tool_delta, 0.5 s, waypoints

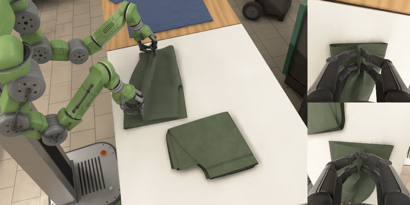R -192 973 826, 37 93 6, -91 38 -15, 0, tips 18 -7 144, 18 8 143, -18 9 144, -18 -8 143. L -144 1006 1252, 30 95 4, 94 -31 16, 1, tips 19 9 145, 18 -8 143, -18 -8 143, -18 9 144. Base. Camera 1064, -10 75 65, 99 13 0

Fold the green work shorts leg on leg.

R500442474510500500500t500523486i500468479m500467478r500532479 L499525481500500500499t500475485i500533479m500533478r500466478 B500500500
